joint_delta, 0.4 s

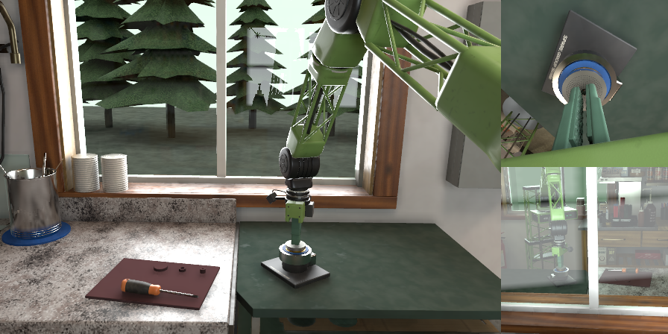R joints 17 59 92 0 30 123, 902 -256 86, 0 0 -100, 64 -77 0, 7. Torso joints 885. Base. Camera 69 490 581, 79 -56 -24, -57 -82 1

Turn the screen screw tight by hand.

R500500501502499876496 B500500500
